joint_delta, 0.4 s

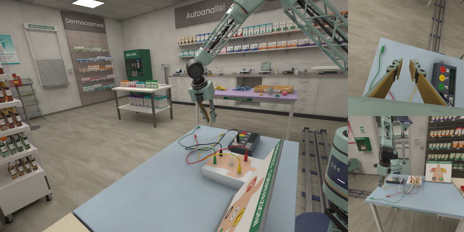R joints 14 39 100 -24 56 -62, 697 -283 99, -28 -27 -92, -88 47 13, 28. Torso joints 89. Camera 849 729 451, 7 -95 -30, -100 -5 -6

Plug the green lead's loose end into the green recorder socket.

R450589389354645644500
